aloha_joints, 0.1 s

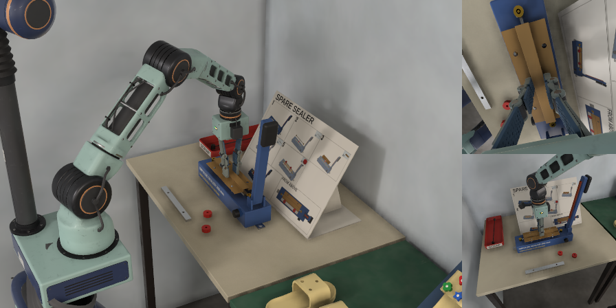R joints -11 43 17 84 -14 55 126, 558 215 893, 1 0 -100, 100 -7 1, 21. Torso joints 332. Camera -348 -1347 1979, 44 75 -50, 87 -50 0
[-0.192, 0.751, 0.297, 1.469, -0.250, 0.953, 2.194, 0.15, 0.332]

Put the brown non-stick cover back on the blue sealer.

[-0.193, 0.756, 0.295, 1.471, -0.251, 0.946, 2.194, 0.00, 0.332]
